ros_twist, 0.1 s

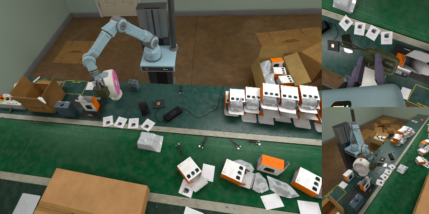R 633 -267 308, 46 25 -85, 48 -88 0, 23. Base. Camera 1484 388 1312, -56 -16 -81, -13 99 -10

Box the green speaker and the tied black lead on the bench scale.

twist: {linear: {x: 0.000, y: 0.000, z: 0.000}, angular: {x: 0.00, y: 0.00, z: 0.00}}
gripper: {position: 0.000}
cmd_vel: {linear: {x: -0.008, y: -0.219}, angular: {z: 0.00}}
